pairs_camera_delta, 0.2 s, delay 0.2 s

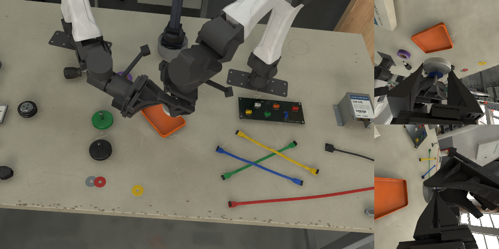R -50 -69 867, 87 49 8, 31 -42 -86, 1. L -32 -52 877, -63 37 68, -1 87 -49, 59. Camera 819, 9 -54 -84

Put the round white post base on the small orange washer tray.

R: position x=-1 y=+1 z=+3 rotation rx=+1.0 ry=-2.6 rz=+1.6 grip=-1 | L: position x=+0 y=+0 z=+0 rotation rx=+0.1 ry=+0.0 rz=+0.1 grip=-10
